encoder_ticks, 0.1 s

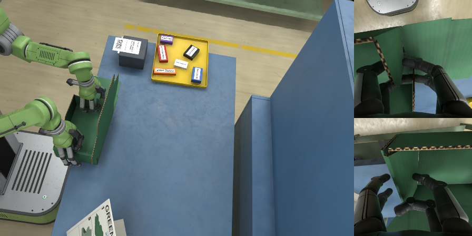R joints -24 -28 18 118 136 108 81, 383 -109 876, 37 -2 -93, 6 100 0, 47, tips 18 -56 147, 18 6 146, -18 -22 97, -18 -57 147. L joints -15 -24 26 102 142 114 55, 391 116 833, 18 -3 -98, 21 98 0, 0, tips 20 -14 128, 18 -27 135, -18 -6 130, -18 9 129. Torso joints 781. Base. Camera 641 -627 2064, 6 52 -85, 99 11 13
1775,1732,2252,3395,3594,3276,2975,47,18,-56,147,18,6,146,-18,-22,97,-18,-57,147,1875,1773,2338,3206,3663,3339,2678,0,20,-14,128,18,-27,135,-18,-6,130,-18,9,129,781,0,0,2048

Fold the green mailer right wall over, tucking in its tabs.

1782,1730,2250,3395,3598,3271,2970,43,18,-57,147,18,4,145,-18,-22,97,-18,-56,147,1874,1771,2338,3207,3662,3338,2679,0,19,-27,112,18,-2,125,-18,4,124,-18,-1,123,781,0,0,2048
